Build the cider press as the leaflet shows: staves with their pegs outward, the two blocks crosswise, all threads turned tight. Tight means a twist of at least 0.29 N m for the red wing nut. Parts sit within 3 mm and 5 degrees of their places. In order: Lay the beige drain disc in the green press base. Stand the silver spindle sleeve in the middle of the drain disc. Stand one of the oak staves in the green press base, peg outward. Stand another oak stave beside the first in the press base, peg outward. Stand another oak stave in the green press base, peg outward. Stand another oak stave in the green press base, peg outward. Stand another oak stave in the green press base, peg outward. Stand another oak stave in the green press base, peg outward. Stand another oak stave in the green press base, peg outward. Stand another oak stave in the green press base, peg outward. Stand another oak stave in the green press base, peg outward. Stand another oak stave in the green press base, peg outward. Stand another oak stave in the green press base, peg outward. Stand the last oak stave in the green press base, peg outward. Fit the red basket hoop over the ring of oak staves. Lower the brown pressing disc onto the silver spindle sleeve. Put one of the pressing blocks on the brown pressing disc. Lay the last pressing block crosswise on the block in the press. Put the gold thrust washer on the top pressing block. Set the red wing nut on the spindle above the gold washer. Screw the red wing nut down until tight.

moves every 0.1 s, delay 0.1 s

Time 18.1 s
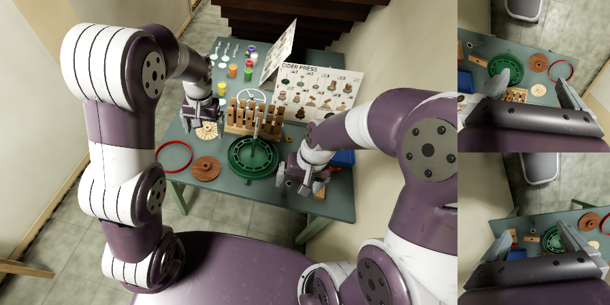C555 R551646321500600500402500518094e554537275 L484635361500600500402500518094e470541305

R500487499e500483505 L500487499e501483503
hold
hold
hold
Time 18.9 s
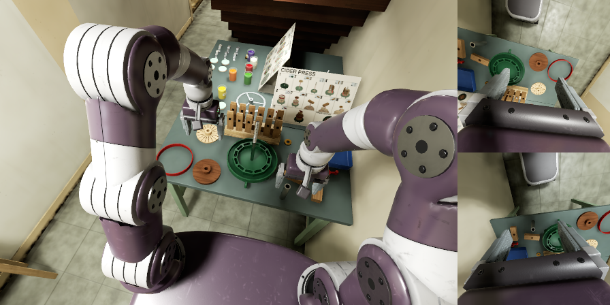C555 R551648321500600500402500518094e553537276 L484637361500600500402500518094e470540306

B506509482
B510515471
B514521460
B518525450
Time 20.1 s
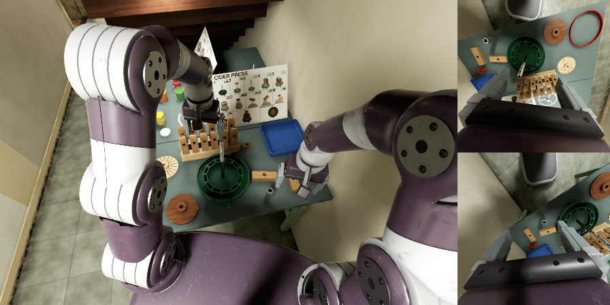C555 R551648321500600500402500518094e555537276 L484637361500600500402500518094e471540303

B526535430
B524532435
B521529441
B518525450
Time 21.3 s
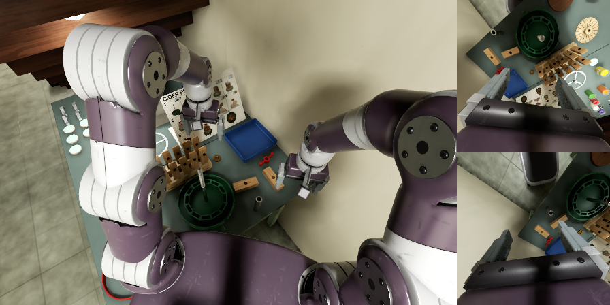C555 R551647321500600500402500518094e553537276 L484637361500600500402500518094e470540306

L499500500
hold
hold
hold
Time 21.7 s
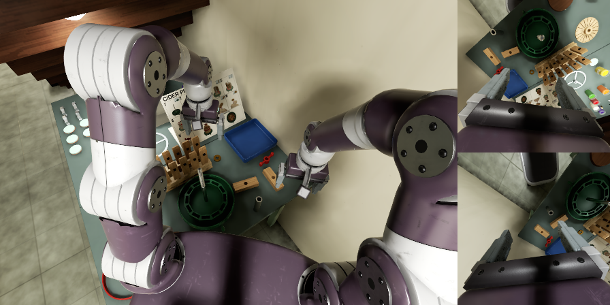C555 R551648321500600500402500518094e554537276 L483637361500600500402500518094e471540306

hold
L495504498502500500500
L489511496505499499500
L480522494509498498500
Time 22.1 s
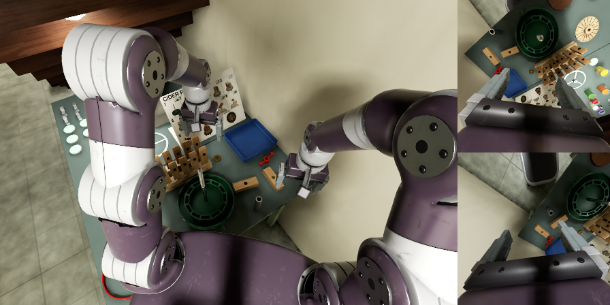C555 R551648321500600500402500518094e553537276 L482639361500600502402500518094e470540306

L471531492512497498476
L464537490515495499500
L460541489517494501500
L459542489518494502500
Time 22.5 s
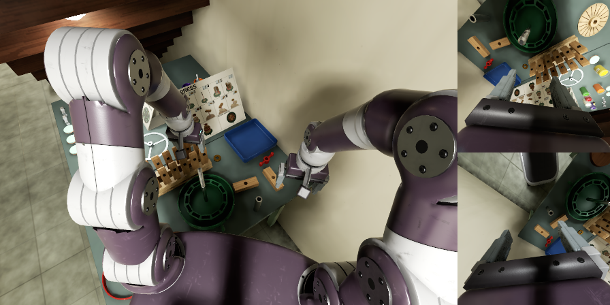C555 R551648321500600500402500518094e554537276 L469654358502598521401499512070e465540306

L459542488518493503500
L455541488518492505500
L454541488517492506500
L456542487515491507500
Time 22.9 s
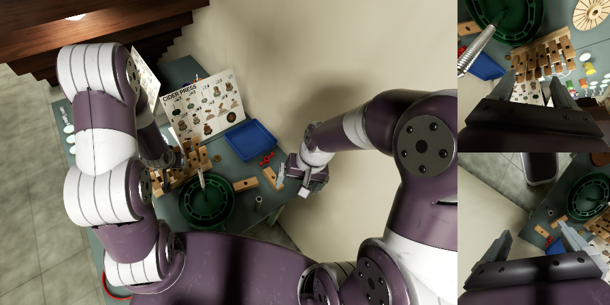C555 R551648321500600500402500518094e553537276 L450673354494589545400493501070e456551316

L457542486512490508500
L457542485507490506500
L458543484504490503500
L459544484504490500500
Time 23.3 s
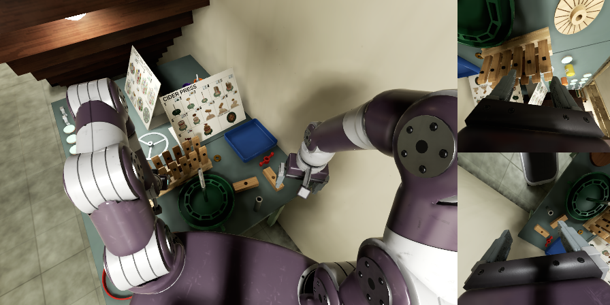C555 R551648321500600500402500518094e554537276 L431692348480581556402486486070e440576328

L460544484504490497500
L460544484505490495500
L461543485507491495500
L463540486507493496500
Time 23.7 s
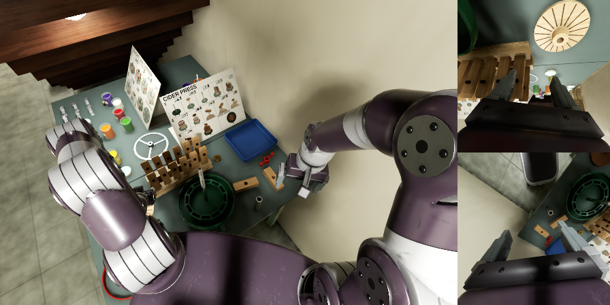C555 R551648321500600500402500518094e554537276 L413712342476578558405493471070e418598323

L468535488506494496500
L477524491505496498500
L486514494503497499500
L494506497
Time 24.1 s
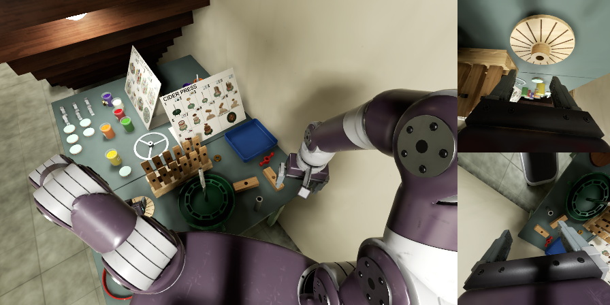C555 R551647321500600500402500518094e554537276 L401726338475574563407500464070e404615310

hold
hold
hold
hold
hold
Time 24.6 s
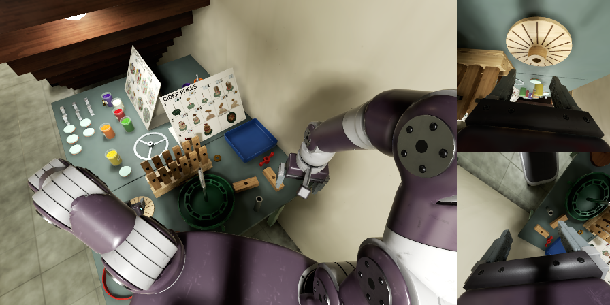C555 R551648321500600500402500518094e554537276 L400727338475574563407500463070e403617308

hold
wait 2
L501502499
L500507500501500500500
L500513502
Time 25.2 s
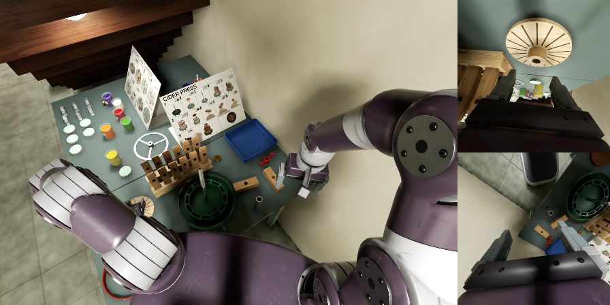C555 R551648321500600500402500518094e554537276 L400728338475573563407500463070e403618308

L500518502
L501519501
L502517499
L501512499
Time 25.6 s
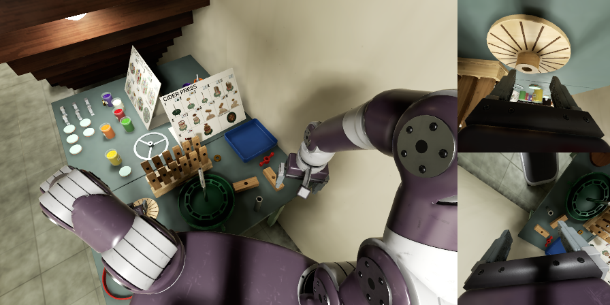C555 R551647321500600500402500518094e554537276 L400736339475573564407501463070e404625308

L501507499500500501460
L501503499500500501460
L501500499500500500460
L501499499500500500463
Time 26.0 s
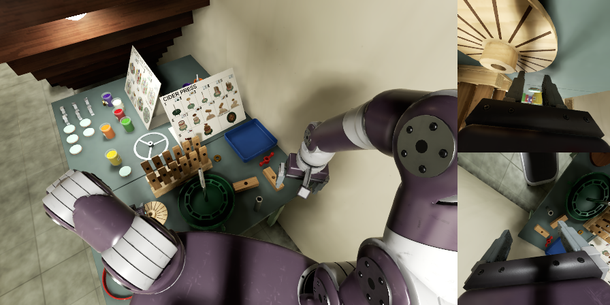C555 R551647321500600500402500518094e554537276 L400739339475573564407500463030e404630308

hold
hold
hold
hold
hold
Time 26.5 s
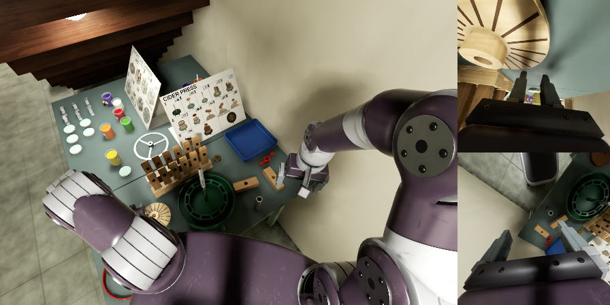C555 R551647321500600500402500518094e554537276 L400739339475573564407500463021e404630308

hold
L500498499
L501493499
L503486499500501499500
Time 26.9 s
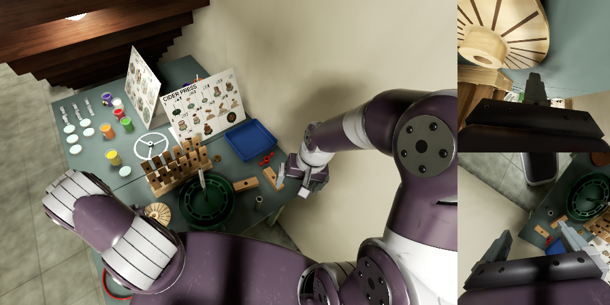C555 R551648321500600500402500518094e554537276 L400739339475573564407500463000e404629308

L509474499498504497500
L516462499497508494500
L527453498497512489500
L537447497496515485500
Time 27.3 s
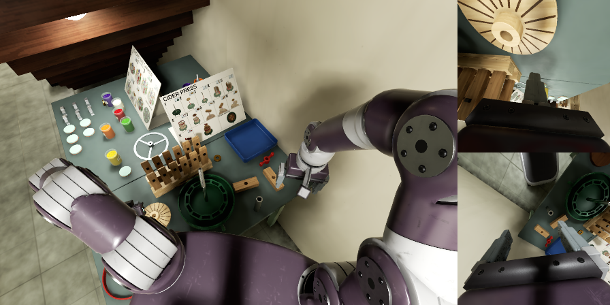C555 R551648321500600500402500518094e554537276 L405726338485576563404505471000e403617308

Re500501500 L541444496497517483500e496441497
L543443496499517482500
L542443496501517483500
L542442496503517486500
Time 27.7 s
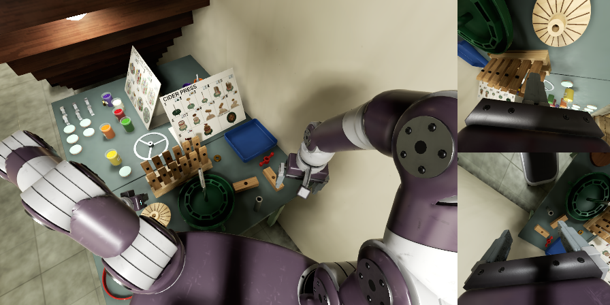C555 R551648321500600500402500518094e554537276 L422702337518579559404527493000e402591308

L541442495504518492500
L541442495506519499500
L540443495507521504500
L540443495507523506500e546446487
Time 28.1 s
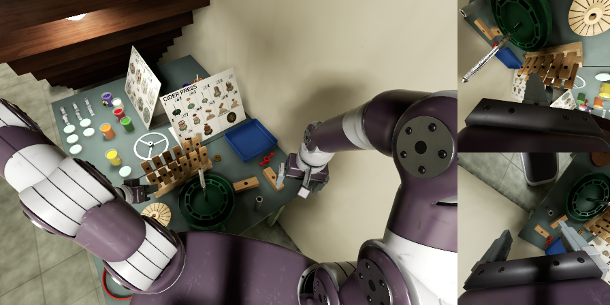C555 R551648321500600500402500518094e554537276 L439677335538574556408532520000e411568305

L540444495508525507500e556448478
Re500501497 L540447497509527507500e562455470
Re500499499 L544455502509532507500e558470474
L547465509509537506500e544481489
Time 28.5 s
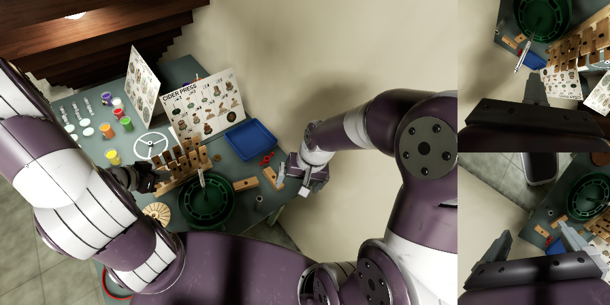C555 R551646321500600500402500518094e554536276 L456652334548573548419517556000e435545296

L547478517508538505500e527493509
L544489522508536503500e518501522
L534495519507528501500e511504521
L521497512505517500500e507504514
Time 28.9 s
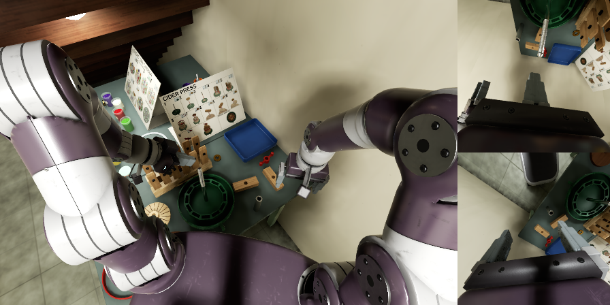C555 R551647321500600500402500518094e554536276 L476645342562574526459503591000e450540297

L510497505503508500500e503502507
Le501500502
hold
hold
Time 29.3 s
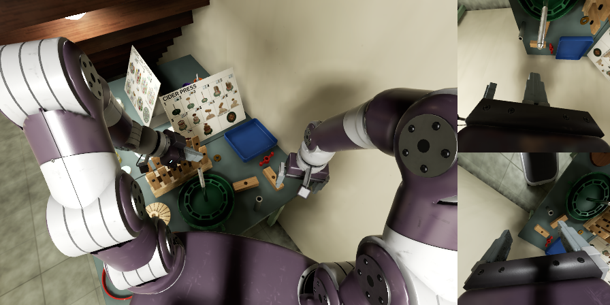C555 R551647321500600500402500518094e554536276 L480644344564573521469499595000e452541300

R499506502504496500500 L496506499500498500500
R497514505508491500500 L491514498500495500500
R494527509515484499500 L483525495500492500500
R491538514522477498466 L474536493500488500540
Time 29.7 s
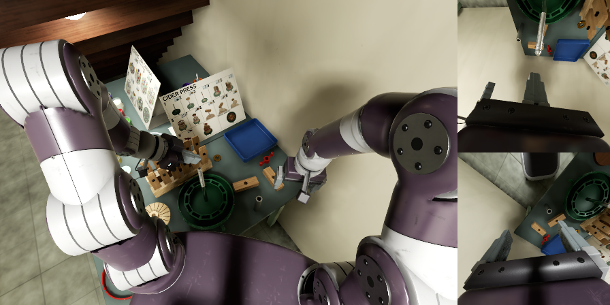C555 R550652323500600509400499509094e553537277 L477649344564573525464500593000e450543302

R489545516524472498500 L468544492500485500540
R487550516522470497500 L465549492500483500540
R486553515517471500500 L464551492500483501530
R484554513511472504500 L463551491499483501500
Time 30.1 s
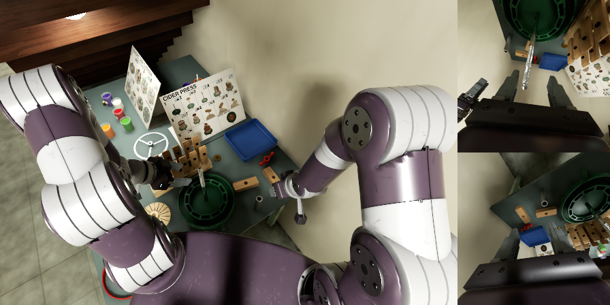C555 R545673330493592538406506467060e551549292 L463669341558572538444501583069e436556310

R482554512509474510500 L463551491499482501500
R482552511510476515500 L464551490500483502500
R484547509512478516500 L464551489500483502500
R487540507513481514500 L464550490500484502500
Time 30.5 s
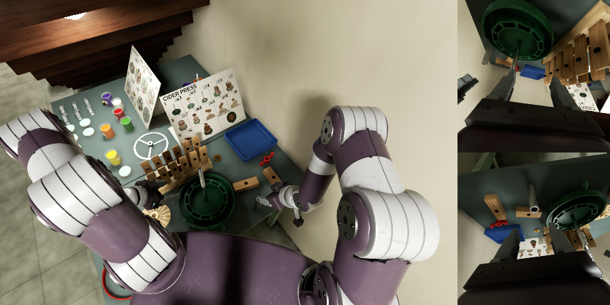C555 R537697336463583542424500435060e558577313 L446692336547572551426501567070e418578309

R491528504510486510500 L463551489500485502500
R495517502507491506500 L463551489500485501500
R498507500504496503500 L465547490499487501500
L469541491499489502500
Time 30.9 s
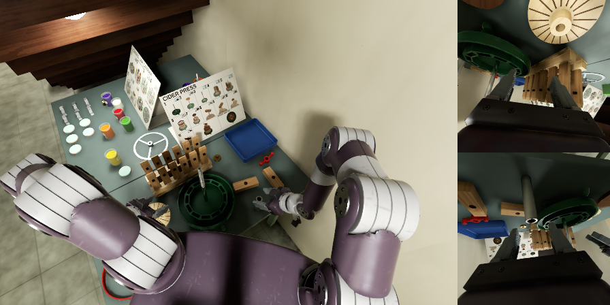C555 R533708338445571544438500422060e567598319 L430714332535572560413501549070e404602301

L478529493499492502500
R501500500 L487517496499495501500
L494508498e505507494
L498502499500499501500
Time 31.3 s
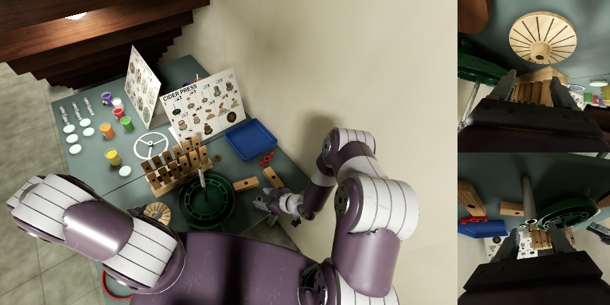C555 R533709339445571544438500422060e568599319 L422726330528573563408501540070e400615296

hold
hold
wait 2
R501499499
hold
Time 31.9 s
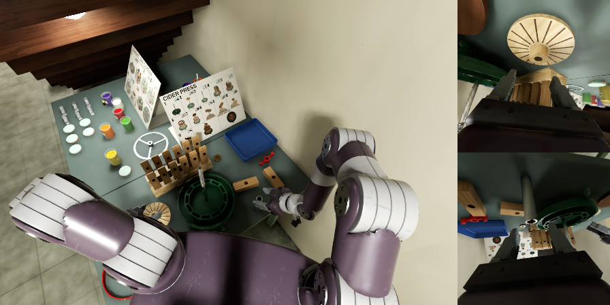C555 R533708339445571544438500422060e568599319 L422726330527573563408500540070e402615294

R502499498
hold
hold
hold
L500503499
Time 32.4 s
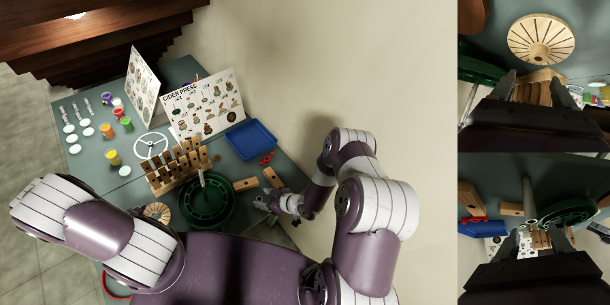C555 R533708338445571544438500422060e568599319 L421726330527573563408500540070e402615294

L500508500
L500514500
L500519500
L500520500
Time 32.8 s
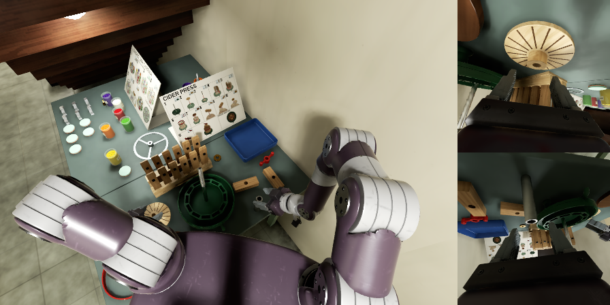C555 R533708338445571544438500422060e568599319 L421731331528573563408500540070e402619295

L500517499
L501512498
L500508499500500501460
L500503499500500501460
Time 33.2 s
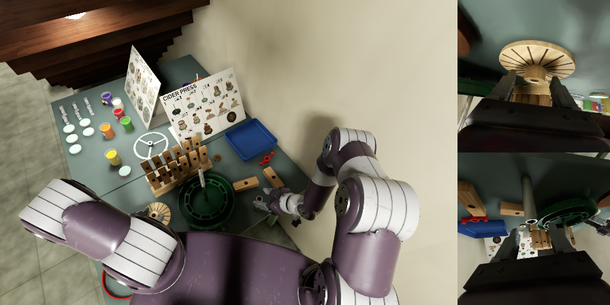C555 R533708338445571544438500422060e568599319 L421738331528573563408500540070e402627294

L501500499500500500460
L501499499500500500462
L501498499
L501493499
L501486499
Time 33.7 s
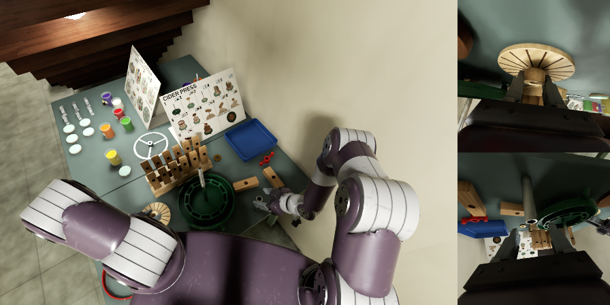C555 R533708338445571544438500422060e568599319 L421739331527573563408500540038e402628294

L501476499
R501499499 L501465499
L502458501
L505453503500502499500
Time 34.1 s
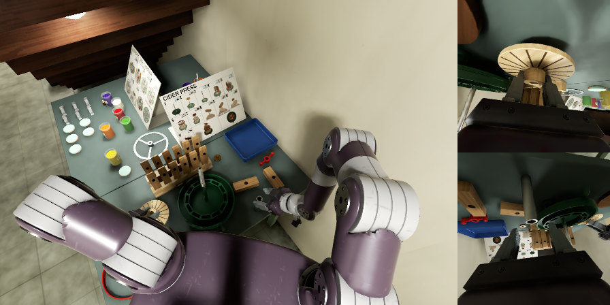C555 R534708338445571544438500422060e568599319 L421729330527573562408500540038e402618295

L511449506501506499500
L517446510501509500500
L522444514501511500500
L526442517501513499500
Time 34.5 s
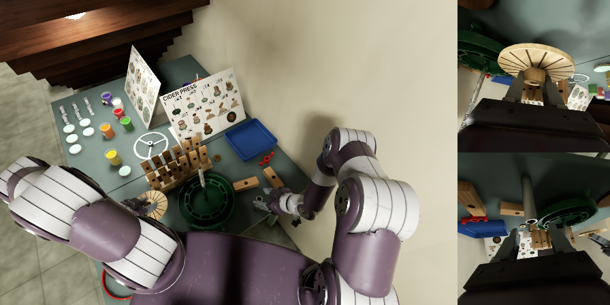C555 R533708338445571544438500422060e568599319 L425707333531574560411499546038e406596298

L527441517501514498500
L527441517501514499500
L527442516501514499500
L529442515501514499500
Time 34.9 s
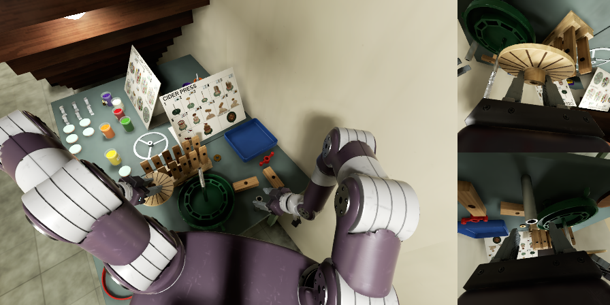C555 R533708338445571544438500422060e568599319 L436682341541574553421499562038e418571304

L533446512500515498500
L538451509500516498500
L547459503501518499500
L554466496501519499500
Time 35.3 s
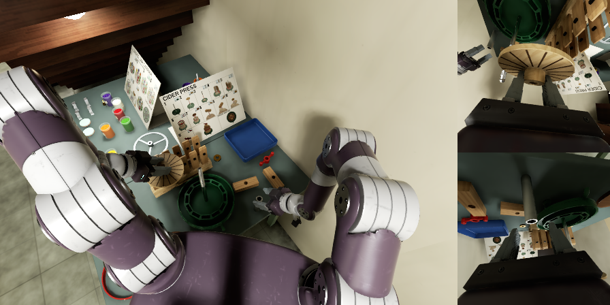C555 R533708338445571544438500422060e568599319 L450659347552574543437500577038e434552303

L555471493500519499500
L551475492500519499500
L538482493500515499500
L522489496500509499500
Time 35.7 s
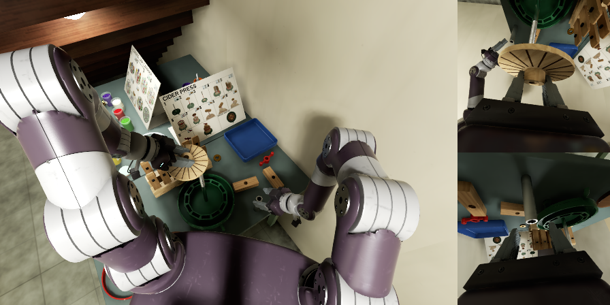C555 R533708338445571544438500422060e567599319 L473647345562574527460499592038e449543300

L510494498500505499500
hold
hold
L500505499
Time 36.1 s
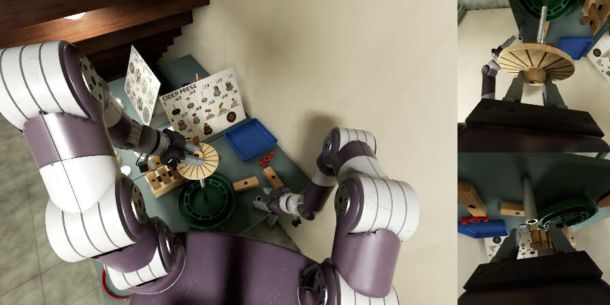C555 R533708338445571544438500422060e568599319 L479644344564573521469500595038e452542299

L501512499500500499500
L501518499
L500522500501499499500
L500521500
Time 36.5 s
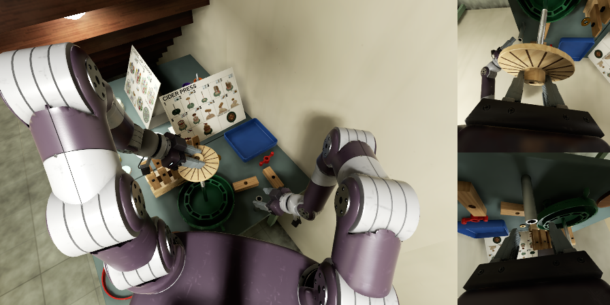C555 R533708338445571544438500422060e568599319 L480649345565573521469500595038e450545304

L500518499
L500517498
L500520498
L500529499
